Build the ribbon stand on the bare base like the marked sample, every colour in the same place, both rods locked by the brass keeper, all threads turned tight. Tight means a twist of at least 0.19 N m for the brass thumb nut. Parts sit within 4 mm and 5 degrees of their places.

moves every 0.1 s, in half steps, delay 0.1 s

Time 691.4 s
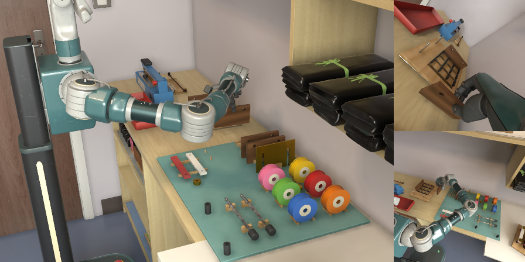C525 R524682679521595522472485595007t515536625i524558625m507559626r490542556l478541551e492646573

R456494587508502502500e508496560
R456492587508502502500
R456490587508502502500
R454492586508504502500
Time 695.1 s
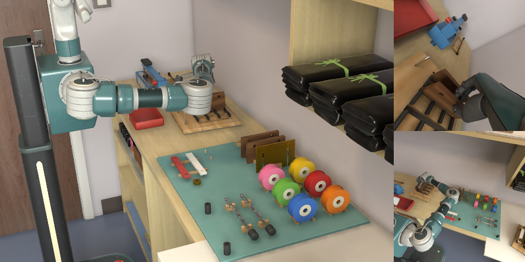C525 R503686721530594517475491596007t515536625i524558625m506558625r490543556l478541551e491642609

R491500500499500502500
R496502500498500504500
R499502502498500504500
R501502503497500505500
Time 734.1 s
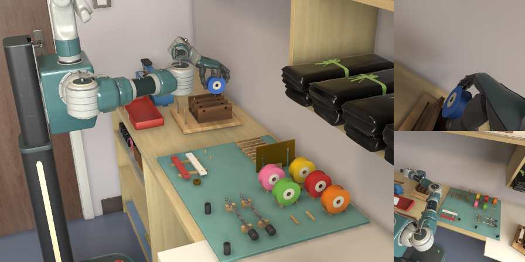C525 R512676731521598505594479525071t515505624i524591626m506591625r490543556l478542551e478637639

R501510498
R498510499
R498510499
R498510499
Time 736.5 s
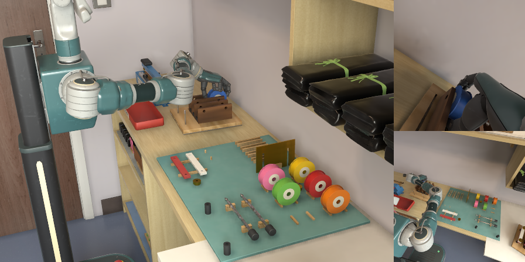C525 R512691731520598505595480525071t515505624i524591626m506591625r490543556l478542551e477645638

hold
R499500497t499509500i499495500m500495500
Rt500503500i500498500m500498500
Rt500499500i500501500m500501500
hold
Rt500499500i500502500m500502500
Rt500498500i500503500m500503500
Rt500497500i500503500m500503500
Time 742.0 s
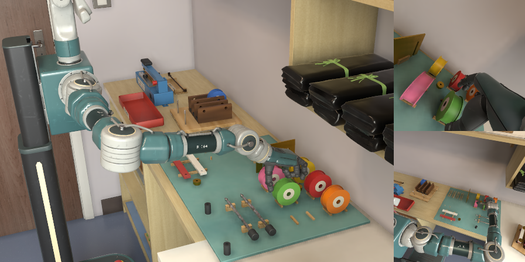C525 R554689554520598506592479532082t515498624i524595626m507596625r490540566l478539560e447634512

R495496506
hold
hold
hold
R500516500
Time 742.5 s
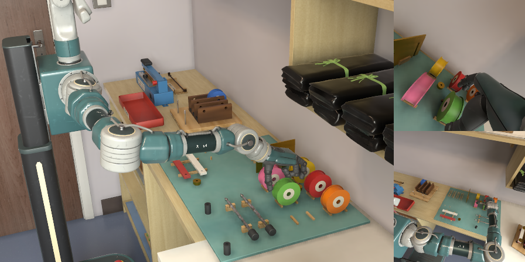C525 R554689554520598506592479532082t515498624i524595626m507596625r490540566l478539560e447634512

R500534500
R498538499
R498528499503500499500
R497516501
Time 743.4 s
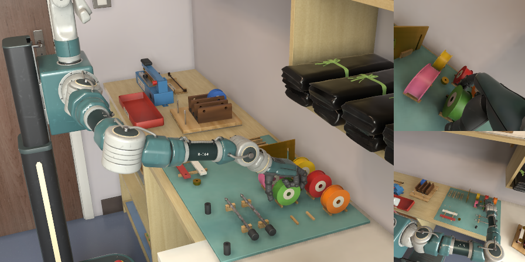C525 R554697554520598507592479532081t515499624i524595626m507595625r490540566l478539560e448635513

Rt500505500i500496500m500495500
Rt500505500i500496500m500501500
Rt500502500i500499500m500499500
Rt500506500i500498500m500497499r500500499l500500499
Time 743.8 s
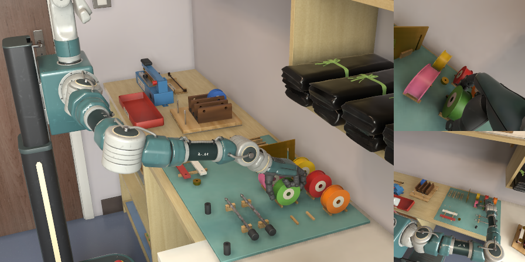C525 R554697554520598507592478532073t515504624i524591625m507592625r490540566l478539560e448635513

Rt501510500i499496500m500494499r500500497l501500497
Rt501512501i499494501m500494500
Rt501513500i499493500m500492500r500500497l501501497
Rr500500497l501500498
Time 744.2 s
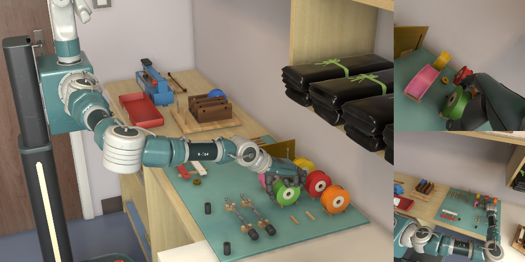C525 R554697554520598507592479532071t515505624i524591625m507591625r490540564l479539557e448635513

Rr500500497l500500498
Rt500513500r500500497l500500498
R496494503
R496478503i500493501r500501497l500501498
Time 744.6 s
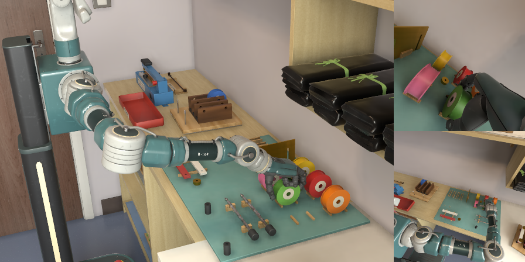C525 R554697554520598507592479532071t515505624i523591625m507591625r490540560l479540554e448635513

R496456503
R496432503
R495418506r499501498l500501498
R486418524
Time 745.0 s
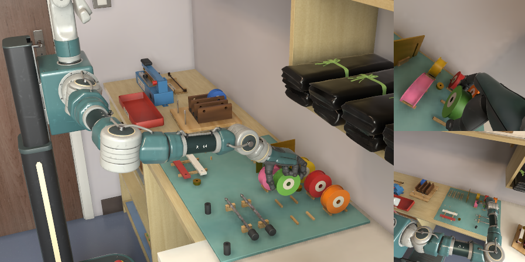C525 R554686554520598507592478532071t515505625i524590626m507590625r490541557l479541552e446634512

R474430543501500498500
R458456564500500496500
R447482583500502496500
R441496594502502496500
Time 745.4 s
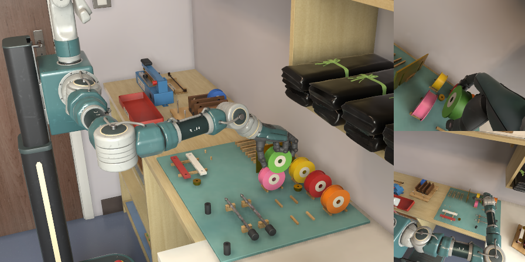C525 R548674565522597508592477532071t515505625i524590626m507590625r490542556l478542551e444632511

R443500594502500496500
R444500593502500496500
R443500594502500496500
R445500595503500495500
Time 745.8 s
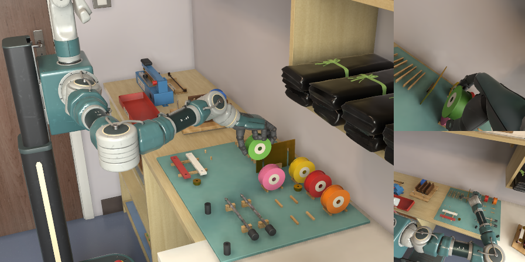C525 R536674585525596509591474531071t515505625i524590626m507590625r490542556l478542551e445633511

R449500595e543504522
R453500597502502496500e556502531
R456500599502502496500
R460500601502500496500
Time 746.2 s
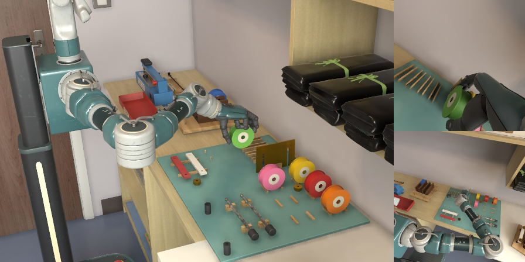C525 R525674606528595510591470530071t515505625i524590626m507590625r490542556l478542551e455634516

R462498602502500496500
R464500603501500494500
R465500604501502494500e579516587
R468500603e575510599
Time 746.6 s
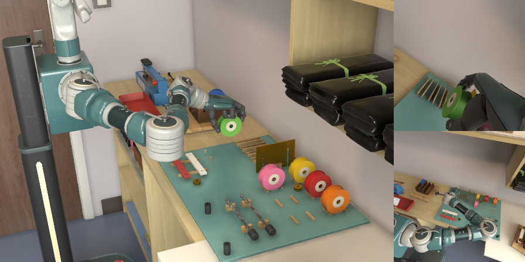C525 R518675628532594511590467529071t515505625i524590626m507590625r490542556l478542551e472638531

R468498603502500496500e566512601
R466500602503500495500e556518607
R468500603501502494500e550516613
R468502603500502496500e541510617
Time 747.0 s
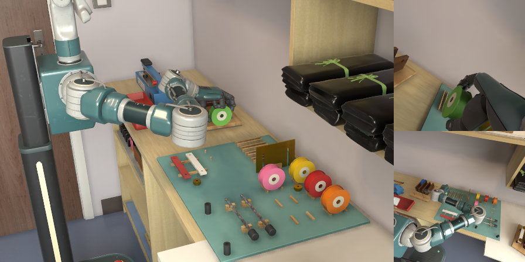C525 R511674651535593512589463528070t515505625i524590626m507590625r490542556l478542551e487641553

R467500604500500496500e531510616
R467498604503500495500e519510617
R468500603503500495500e509506619
R468500603503502495500e501504617
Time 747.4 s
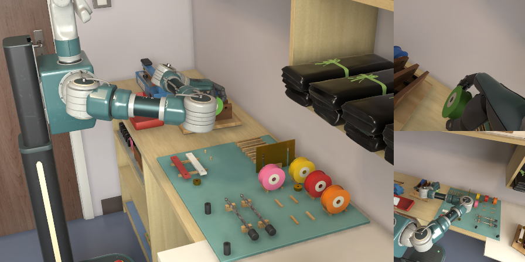C525 R505675674538592512588460527070t515505625i524590626m507590625r490542556l478542551e493643580

R466500602
R466500602500500496500
R468500603501500494500e477504607
R467500604503500495500e470502604
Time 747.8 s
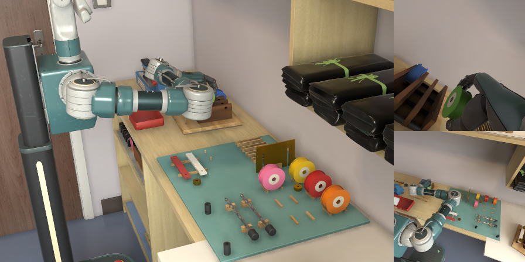C525 R499675693541591512587458526070t515505625i524590626m507590625r490542556l478542551e492644605

R468500603503500495500e465496599
R468500598
R471500588502500496500
R478504565502500496500
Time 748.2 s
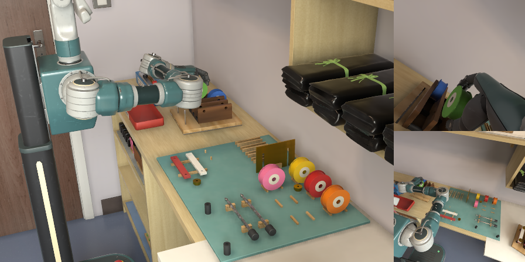C525 R492675718544589513586455525070t515505625i524590626m507590625r490542556l478542551e484644627

R486508540502500496500
R495506515
R496502503
hold
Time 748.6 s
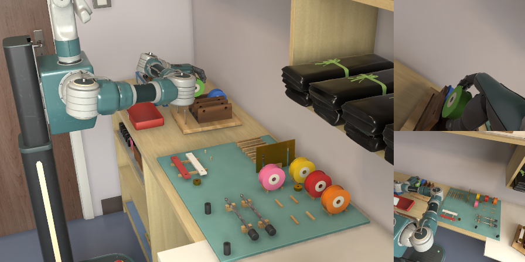C525 R489677726545588513585453524070t515505625i524590626m507590625r490542556l478542551e479645636

hold
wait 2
R500500496
hold
hold
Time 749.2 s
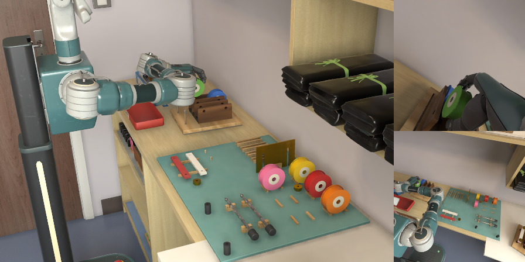C525 R490677726545588513585453524070t515505625i524590626m507590625r490542556l478542551e479645636

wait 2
R501502498500502500500
R504506497
R503510499
R500510500
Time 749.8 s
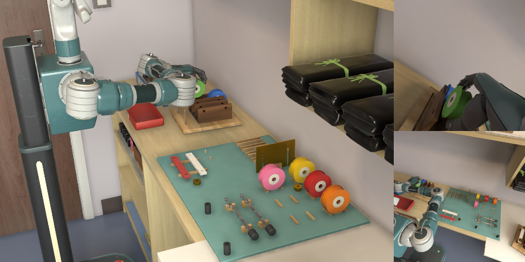C525 R490678725545588513585453524070t515505625i524590626m507590625r490542556l478542551e479646636

R498510499
R498510499e501498498
R498510499
R498510499
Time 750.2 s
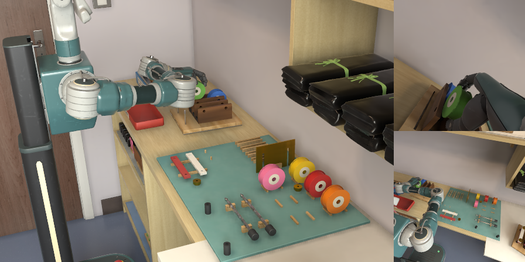C525 R490680725545588513585453524070t515505625i524590626m507590625r490542556l478542551e479647636

R496510498
R498510499
R498510499
R498510499
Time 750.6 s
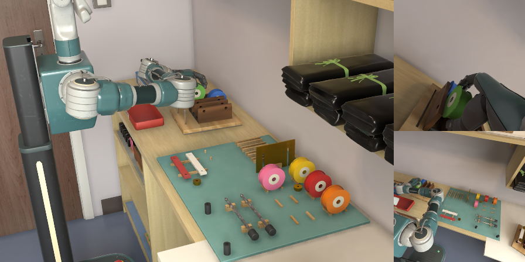C525 R490682725545588513585453524070t515505625i524590626m507590625r490542556l478542551e479648636

R498510499
R498510499
R498510499e497520496
R498510499e496526496
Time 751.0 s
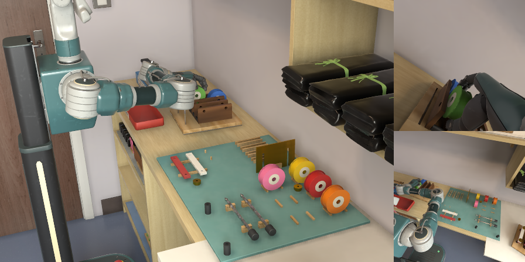C525 R490685725545588513585453524070t515505625i524590626m507590625r490542556l478542551e478649636

R498510499e496522496
R498510499
R498512499
R500510500
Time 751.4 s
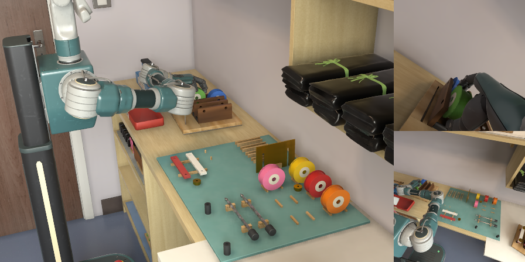C525 R490688725545588513585453524070t515505625i524590626m507590625r490542556l478542551e477654635

R498508499502500501500
R498510499
R498510499
R498510499
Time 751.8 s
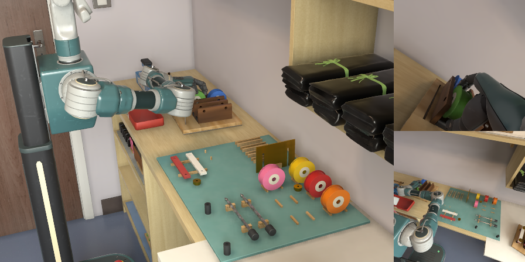C525 R490690725545588513585453523070t515505625i524590626m507590625r490542556l478542551e477655635

R498510499e496516498
R498508499e495520497
Re496512498
R498500499
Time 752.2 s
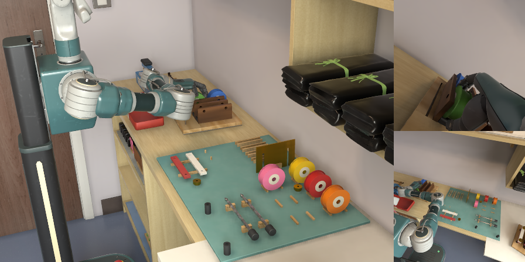C525 R490692725545588513585453523070t515505625i524590626m507590625r490542556l478542551e476658635

hold
hold
Rt501507500i500497500m499496500r500501500
Rt500501500i500499500m500499500r500501500
Rt500499500i500501500m500501500r500499500
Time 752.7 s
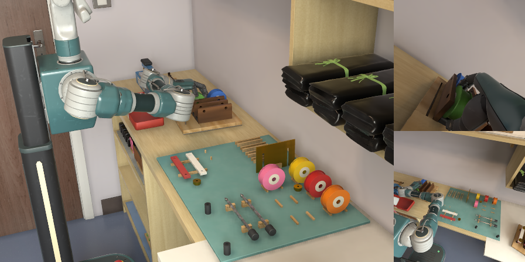C525 R490692725545588513585453523071t515505625i524590626m507590625r490542556l478542551e476658634

Rt500499500i500502500m500502500r500499500
Rt500499500i500503500m500503500
Rt500498500i500503500m500503500
Rt500498500i500501500
hold
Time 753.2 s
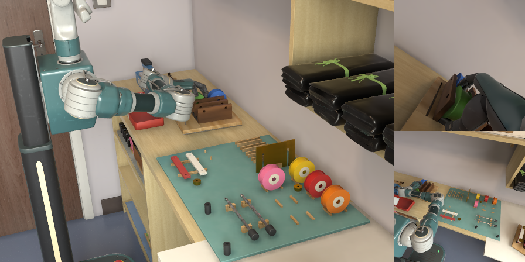C525 R490692725545588513585453523078t515501624i524594626m506594625r490541556l478542551e476658634

R495492497t500498500r500499502l500499503
R485474495i500501500r500499506
R483458489t500498500i500502500m500501500r500500505l501498506
R488450483r500500503l500499503e513478493
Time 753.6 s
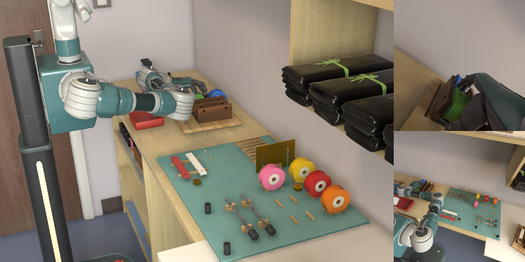C525 R489689725545588514585453523080t515499624i524594626m506595625r490540560l478541554e476658634

R503458463m500501500r500500502l500500503e524478474
R522476430499500502500r500500502l500500502e540488439
R536492406497500505500r500500502e547496412
R541496397497498505500r500500502l501500502
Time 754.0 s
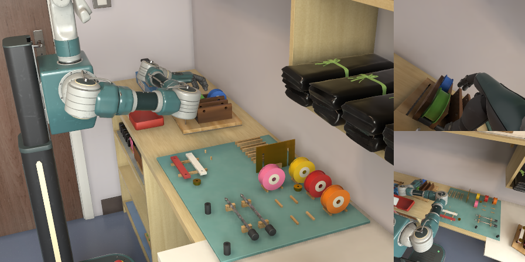C525 R491682714544589513586454524082t515498624i524596626m507595625r490540563l478540558e482654628

R538498398498498504500r500500502
R538498398498500504500r500500502e529496394
R539496401497500505500l500499501
R539496401497498505500
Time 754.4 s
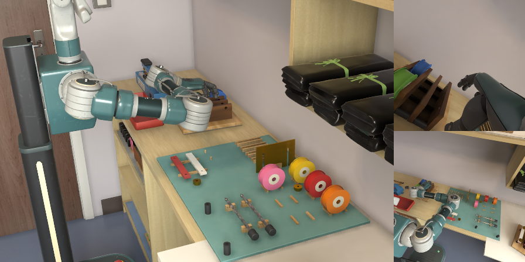C525 R500681691541590513587457525082t515498624i524596626m507595625r490540566l479540559e490654605

R539498401e506494382
R539498401498500504500e499486383
R539498401497500505500e489484385
R539496401497500505500e480482380
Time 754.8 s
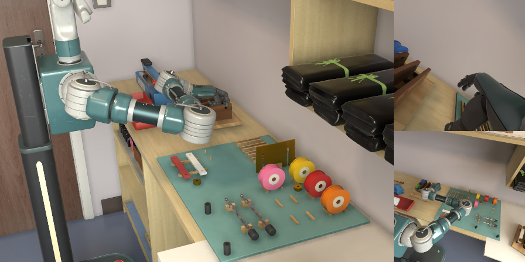C525 R509681669538592512588461526082t515498624i524596626m507595625r490540566l478539560e492652580

R539496401497498505500e470480382
R538496403e461480386
R536498402498500504500e454478392
R539498401497500505500e447476397
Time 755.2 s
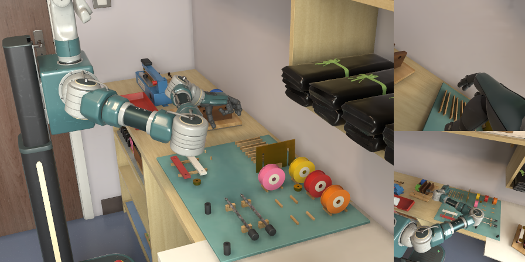C525 R518680647534593511589464528082t515498624i524596626m507595625r490540566l478539560e486648554

R539496401497498505500e440476402
R539496401498498504500e435474411
R541498402498500504500
R543498403498500504500
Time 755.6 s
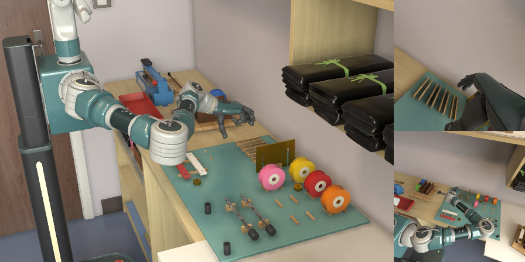C525 R527680625531595510590468529082t515498624i524596626m507595625r490540566l478539560e473642533

R548498405498500504500
R552496410497498505500
R558496413
R563496415498500504500
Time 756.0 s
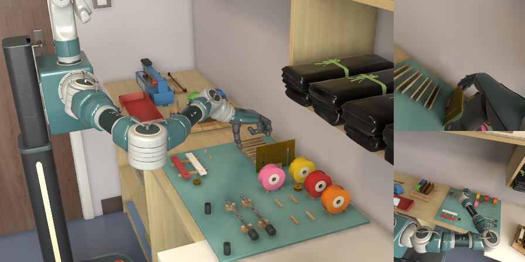C525 R538680604527596509591471531082t515498624i524596626m507595625r490540566l478539560e461638521

R568498418498500504500
R573496423498500504500
R576496426498500504500e509490505
R576496429498498504500
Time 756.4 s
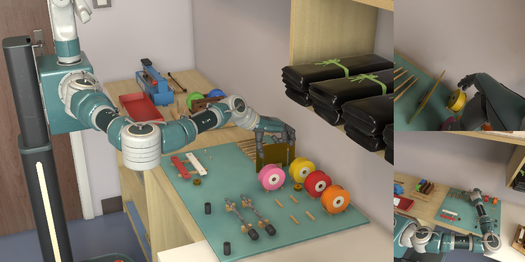C525 R554679586524597508592475531082t515498624i524596626m507595625r490540566l478539560e458637519

R577496427498498504500
R577498427498500504500
R571508435498500504500
R557530446
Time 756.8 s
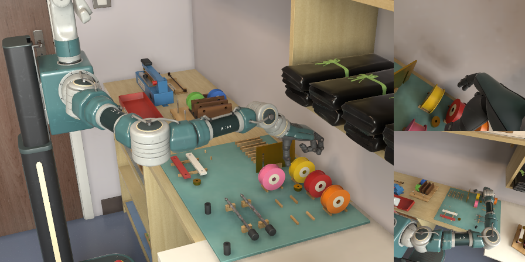C525 R571679570521598507592478532082t515498624i524596626m507595625r490540566l478539560e463636523

R539544464
R518544482498500499500
R503532495
hold
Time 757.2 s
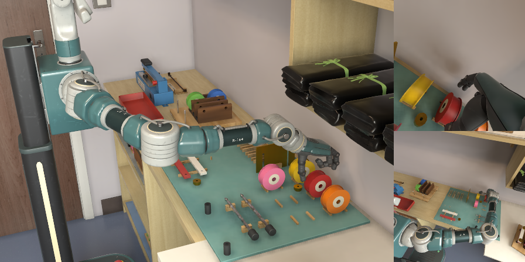C525 R579688563520598507592479532082t515498624i524596626m507595625r490540566l478539560e468639527

hold
R496498503
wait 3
R494498504
hold
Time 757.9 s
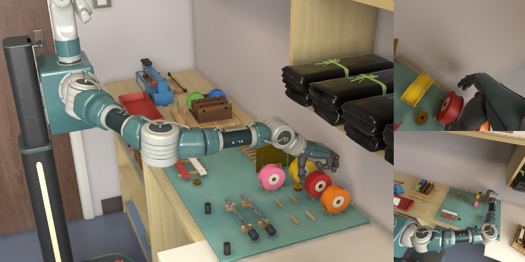C525 R579689563520598507592479532082t515498624i524596626m507595625r490540566l478539560e468640528

R496498503
hold
hold
R497514501
R498530499
